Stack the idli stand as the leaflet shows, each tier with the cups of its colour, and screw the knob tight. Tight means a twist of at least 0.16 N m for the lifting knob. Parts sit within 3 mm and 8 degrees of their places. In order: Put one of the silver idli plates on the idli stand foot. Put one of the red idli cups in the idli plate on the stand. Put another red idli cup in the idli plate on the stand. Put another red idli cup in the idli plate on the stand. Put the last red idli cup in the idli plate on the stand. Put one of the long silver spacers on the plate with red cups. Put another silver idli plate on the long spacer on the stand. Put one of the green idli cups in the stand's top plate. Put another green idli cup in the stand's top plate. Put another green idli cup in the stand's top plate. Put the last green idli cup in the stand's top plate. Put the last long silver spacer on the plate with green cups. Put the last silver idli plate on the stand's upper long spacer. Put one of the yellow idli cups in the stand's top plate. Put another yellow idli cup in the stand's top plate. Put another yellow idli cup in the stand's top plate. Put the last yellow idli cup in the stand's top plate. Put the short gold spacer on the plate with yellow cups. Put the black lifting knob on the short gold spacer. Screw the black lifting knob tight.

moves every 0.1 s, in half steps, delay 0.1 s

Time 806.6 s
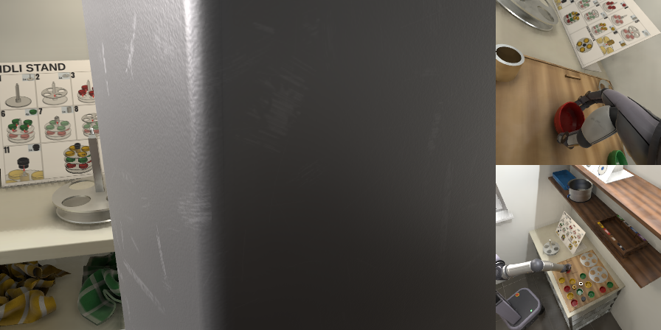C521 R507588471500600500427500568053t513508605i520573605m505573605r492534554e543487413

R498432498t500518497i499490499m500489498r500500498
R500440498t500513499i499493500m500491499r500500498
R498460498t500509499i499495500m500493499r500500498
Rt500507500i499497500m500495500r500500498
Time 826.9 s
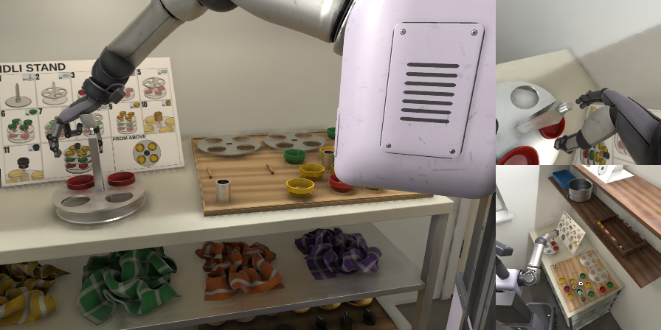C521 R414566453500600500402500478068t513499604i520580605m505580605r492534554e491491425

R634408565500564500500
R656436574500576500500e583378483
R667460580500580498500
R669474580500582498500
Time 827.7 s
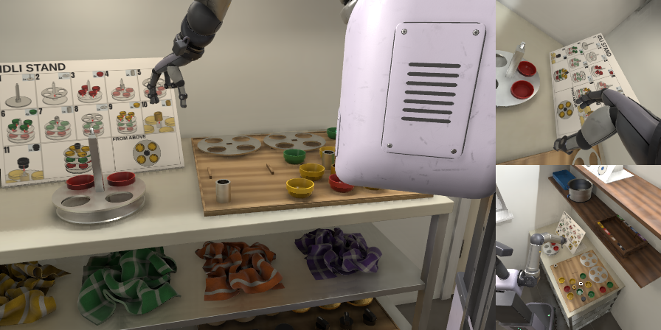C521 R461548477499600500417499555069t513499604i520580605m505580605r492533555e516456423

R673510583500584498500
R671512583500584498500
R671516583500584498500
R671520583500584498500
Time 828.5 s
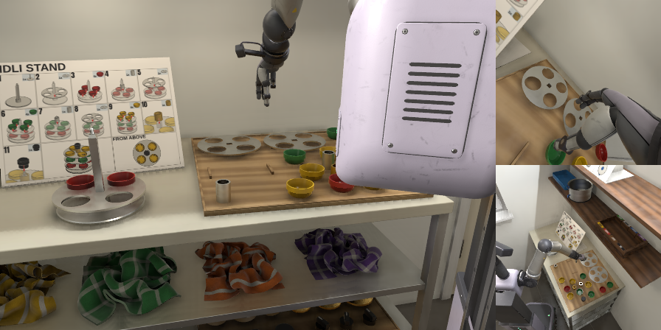C521 R515554504499600500494500600069t513499604i520580605m505580605r492533555e535453434

R668534584500584498500
R667538582500582498500e538552573
R665544581500580498500e539564576
R663550581502580498500
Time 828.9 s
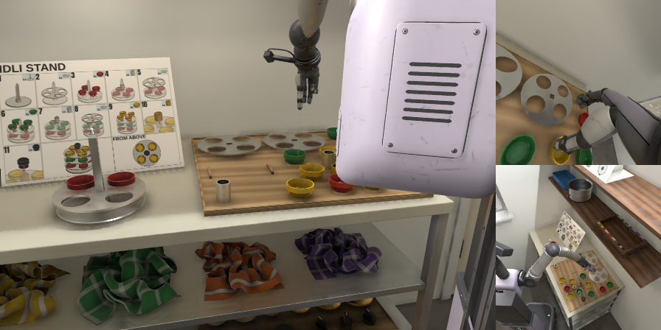C521 R542559517499600499539501592069t513499604i520580605m505580605r492533555e541459444

R659558580502578498500
R654568575500576498500e551606580
R632580564500564498500
R602584548500550498500
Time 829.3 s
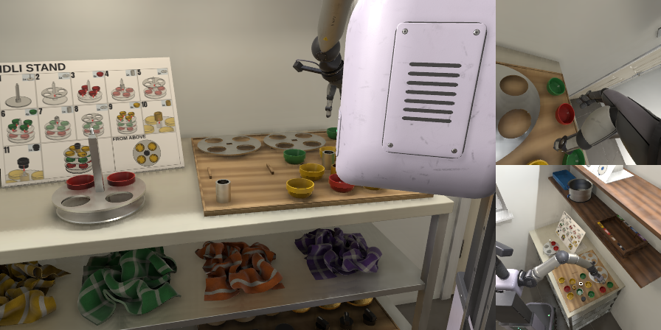C521 R567569530499600499574501567069t513499604i520580605m505580605r492533555e550472456

R563564530502532498500
R534536513
hold
hold
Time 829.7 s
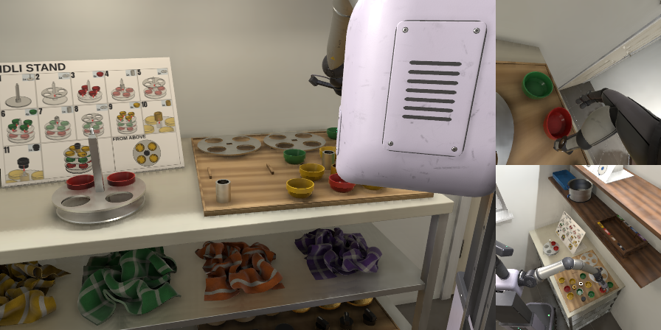C521 R577579535500600500585501553069t513499604i520580605m505580605r492533555e554486464

hold
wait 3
R498498498
R496498497
hold
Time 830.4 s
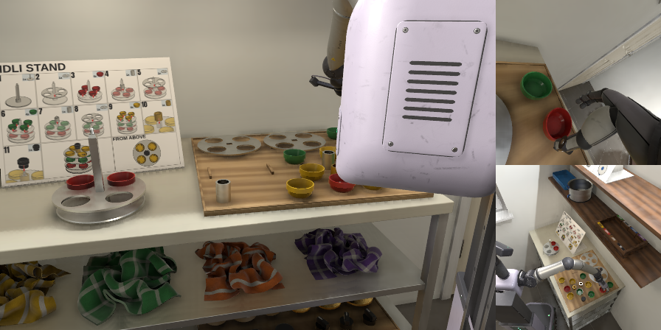C521 R577579535500600500585500553069t513499604i520580605m505580605r492533555e554486464

R496500497
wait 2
R498498498
hold
R498506498
R498524500
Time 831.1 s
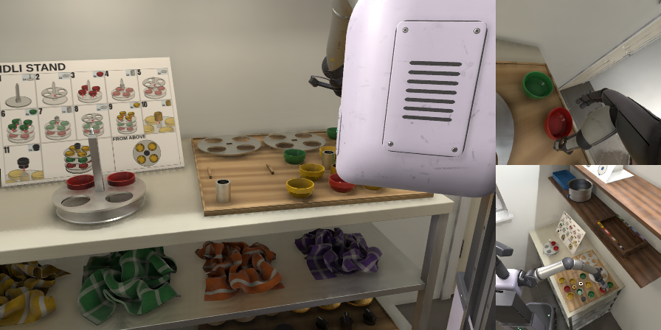C521 R577579535500600500585500553069t513499604i520580605m505580605r492533555e554486464

R500540500
R500550500
R500540498
R501526496
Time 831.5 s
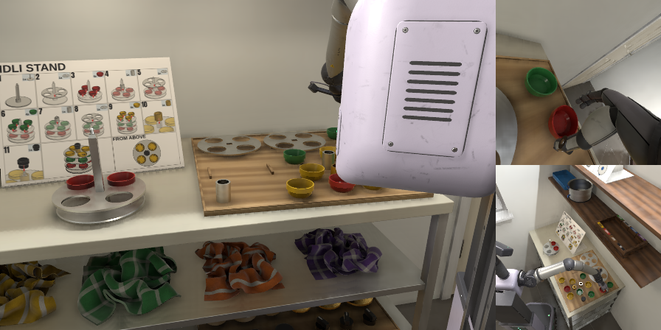C521 R577585535500600500585500553069t513499604i520580605m505580605r492533555e555490465

hold
hold
R498498500
hold
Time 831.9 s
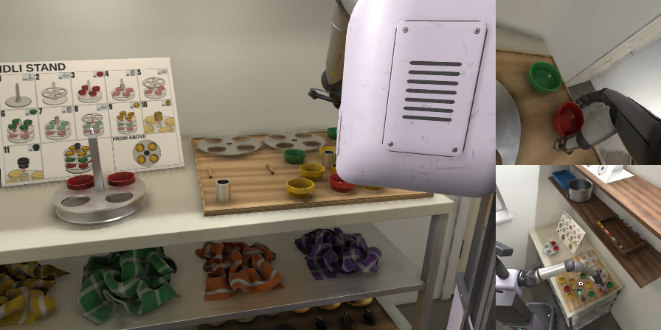C521 R577588535500600500585500553069t513499604i520580605m505580605r492533555e555493466

hold
R498500498t500506500i500495500m500496500
Ri500494500m500495500
Rt499506500i500494500m500495500
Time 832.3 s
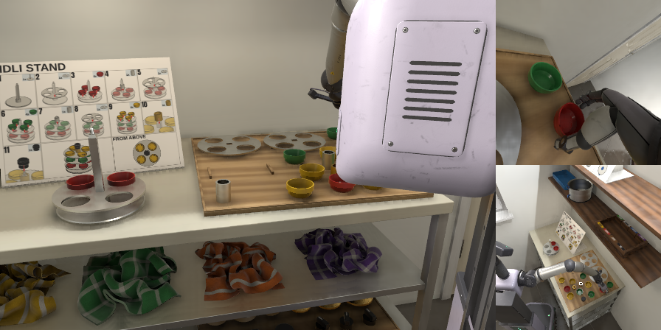C521 R577588535500600500585500553064t513501604i519577605m505578605r492533555e555493466

Rm500495500
Rt500509500i500496500
Rt501517499i500492500m500493499r500500498
R498496498t501520498i500490500m500492498
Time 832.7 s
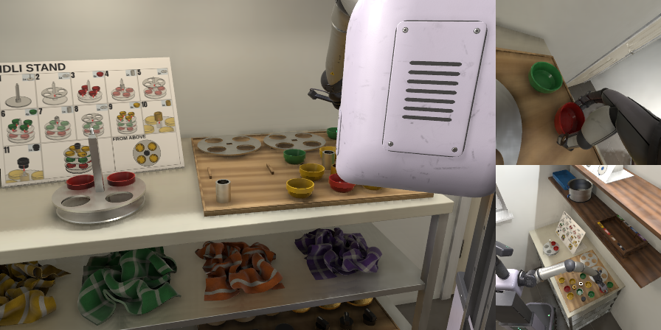C521 R577588535500600500585500553055t513506604i520573605m505574606r492533555e555493466

R498490498t501514499i500493500m500494499r500500497
R498472498t500509500i499495500m500496500
R500454498t500506500i499497500m500498500r500500498
R500438498t500504500i499498500m500499500r500500498
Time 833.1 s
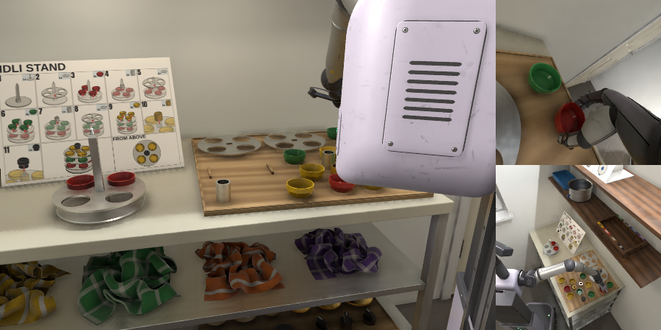C521 R577586535500600500585500553054t512507604i520573605m505573605r492533552e555492466

R501434496t501503500r500501498
R500448498t501502500i500499500m500499500
Ri500498500r500501500
Rt500504500
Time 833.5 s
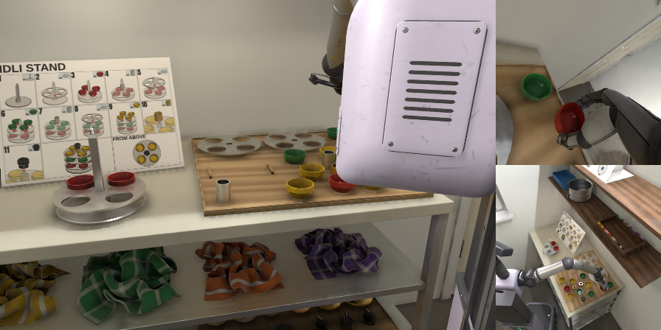C521 R577577535500600500585500553055t513506604i520573605m505574605r492534550e555485464

Rt500505500i500497500m500498500
R498498498t500506500
Rt500507500i500496500m500497500r500501499
R479492485500498500500t500506500
R444482464498494500500t500505500e457464483
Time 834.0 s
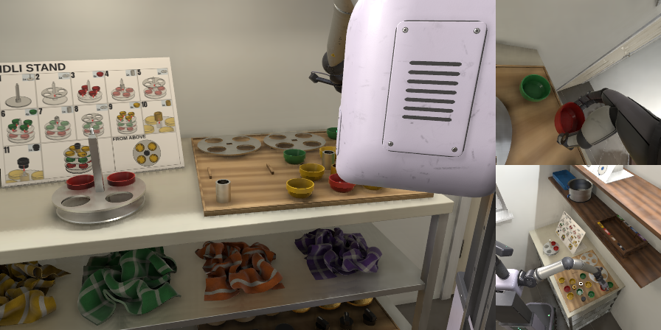C521 R577577535500600500585500553054t513507604i520573605m505574605r492535550e555485463

R404474439498488500500
R371474416498484498500t500504500i500497500m500498500r500499501
R353478402498482498500
R344484396498482500500t500503500r500499502
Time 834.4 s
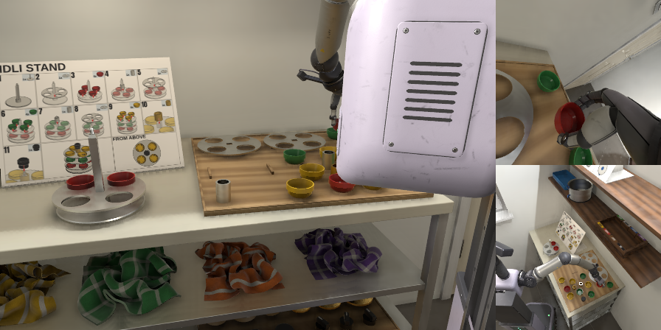C521 R565574528500600500582500557054t513506604i520573605m505574606r492535550e546477460

R344490394498482500500e399456436
R344492394498480500500e404464433
R345494392498480500500e408472430
R345494392498478500500e419476428
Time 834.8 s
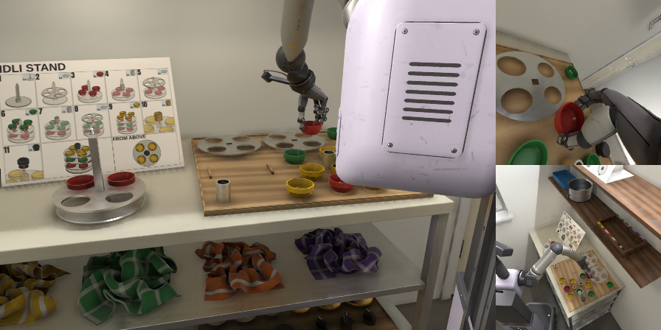C521 R540572512501600500576500565055t513506604i520573605m505573606r492534551e528469449

R345496390498478500500e427482428
R345498390498478500500e435488429
R348498388498478500500e441494432
R348500388498478502500e444498433
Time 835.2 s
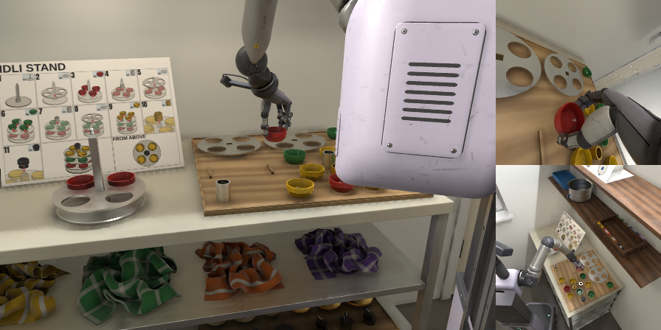C521 R515571495501600499567499574055t513506604i520573605m505573606r492534551e515466437

R348500388498476502500e446504436
R348500388500476502500
R350502387500476500500
R350502387500476500500
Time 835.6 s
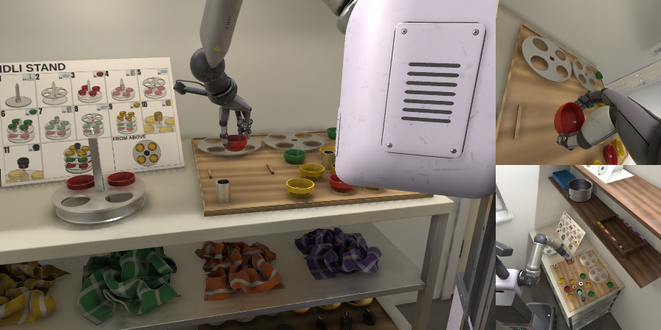C521 R490571477501600499557500582055t513506604i520573605m505573606r492534551e506466426

R350506385500474502500e450530445
R350506385500474502500e451538443
R351508383500472502500e449546440
R353512381500472502500e450556445
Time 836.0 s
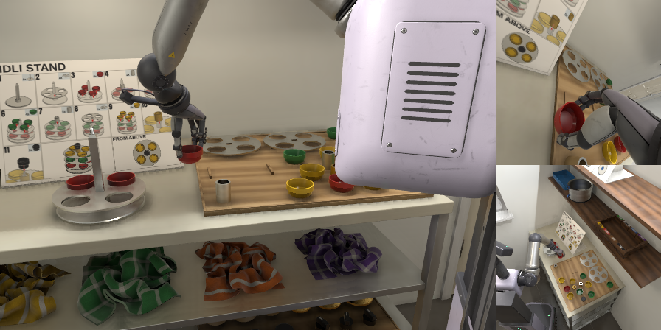C521 R466572459501600500545500589055t513506604i520573605m505573606r492534551e498470417

R362518389500474502500e453562449
R381526404500476502500
R413526427500482502500
R450518457
